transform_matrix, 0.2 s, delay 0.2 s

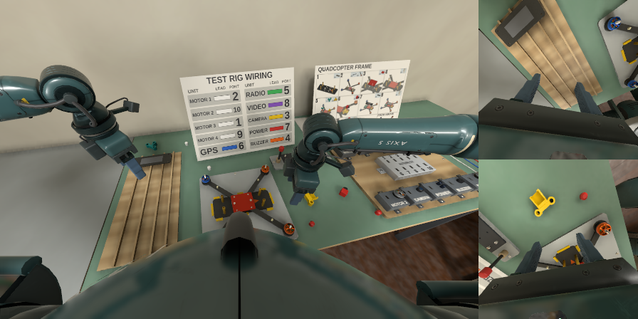R 357 -157 72, 0 0 -100, -99 13 0, 69. L 376 286 149, 1 0 -100, -58 -81 0, 68. Base. Head 0 48. Camera 108 0 477, 67 0 -74, 0 -100 0
right matrix: -0.129 -0.992 0.004 0.357 -0.992 0.129 0.005 -0.157 -0.005 -0.003 -1.000 0.072; gripper: 0.069
left matrix: 0.813 -0.582 0.008 0.376 -0.582 -0.813 -0.002 0.286 0.007 -0.003 -1.000 0.149; gripper: 0.068
base: 0.000 0.000 0.000
head: 0.001 0.837

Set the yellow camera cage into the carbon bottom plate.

right matrix: 0.308 -0.951 0.001 0.363 -0.951 -0.308 -0.001 -0.220 0.001 -0.001 -1.000 0.047
left matrix: 0.813 -0.582 0.008 0.376 -0.582 -0.813 0.000 0.286 0.007 -0.004 -1.000 0.149
